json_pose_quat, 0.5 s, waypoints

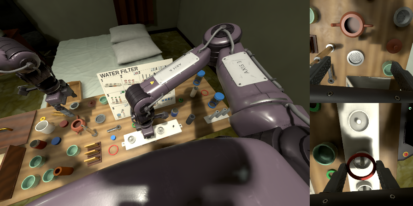R 308 -38 875, 0 -1 -100, -100 -1 0, 53. L 525 284 965, 0 0 -100, 100 -4 0, 110. Base. Camera 123 -19 1428, 51 -17 -84, -31 -95 0
{"right": {"position": [0.308, -0.038, 0.875], "rotation": [0.003, 0.710, -0.705, 0.001], "gripper": 0.053}, "left": {"position": [0.525, 0.284, 0.965], "rotation": [0.001, -0.720, -0.694, 0.001], "gripper": 0.110}, "base": [0.000, 0.000, 0.000]}

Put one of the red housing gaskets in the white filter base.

{"right": {"position": [0.304, -0.030, 0.873], "rotation": [0.002, 0.709, -0.705, -0.001], "gripper": 0.048}, "left": {"position": [0.525, 0.283, 0.965], "rotation": [0.002, -0.720, -0.694, 0.001]}}
